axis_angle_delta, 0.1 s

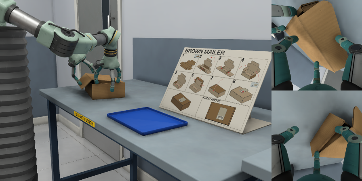R 567 -88 886, 0 27 -96, 0 96 27, 108, tips 0 -62 147, 55 31 147, -53 31 147. L 493 51 910, 56 0 -83, -83 0 -56, 112, tips 0 65 147, 55 -32 147, -55 -32 147. Base. Camera 263 -1420 1125, 31 93 -20, 95 -32 0

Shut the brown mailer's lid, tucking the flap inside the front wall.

right position: -0.1 0.0 -1.4; rotation: -0.95 0.26 -0.15 2.1; gripper: 10.6; thumb: 0.0 0.0 -0.1; index: -0.6 -0.4 0.2; middle: -0.6 -0.3 0.0
left position: 1.4 0.1 -0.7; rotation: 0.02 -1.00 -0.05 4.6; thumb: 0.0 -0.1 -0.1; index: 0.0 0.0 0.0; middle: 0.0 0.0 0.0
base: 0.0 0.0 0.0
